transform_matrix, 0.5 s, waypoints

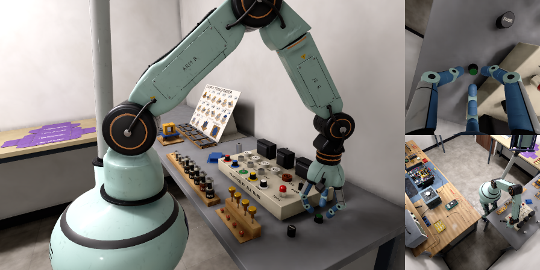R 433 -179 47, -1 1 -100, -2 100 1, 37, tips 0 -27 146, 23 13 147, -23 13 146. Base. Camera -104 -574 493, 39 86 -33, 90 -43 -5
matrix: -1.000 -0.017 -0.007 0.433 -0.017 1.000 0.005 -0.179 0.007 0.005 -1.000 0.047; gripper: 0.037; thumb: 0.000 -0.027 0.146; index: 0.023 0.013 0.147; middle: -0.023 0.013 0.146
base: 0.000 0.000 0.000

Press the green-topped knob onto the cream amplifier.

matrix: -1.000 -0.018 -0.003 0.432 -0.018 1.000 0.002 -0.177 0.003 0.002 -1.000 0.031; gripper: 0.029; thumb: 0.000 -0.022 0.146; index: 0.018 0.010 0.147; middle: -0.019 0.011 0.146
